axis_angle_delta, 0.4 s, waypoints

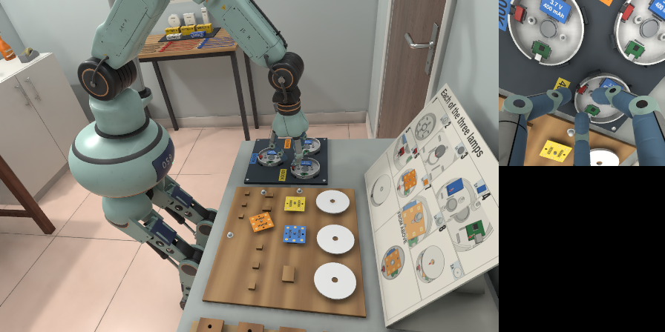R 484 -48 56, -1 0 -100, 100 -3 -1, 28, tips 0 -22 147, 19 11 146, -19 11 147. Base. Camera 596 -784 617, -25 75 -61, 97 20 -14

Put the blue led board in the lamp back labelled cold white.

position: 0.0 0.1 1.5; rotation: 0.25 0.90 0.36 0.1; gripper: 2.9; thumb: 0.0 0.0 0.0; index: 0.1 0.1 0.0; middle: -0.1 0.0 0.0
base: 0.0 0.0 0.0
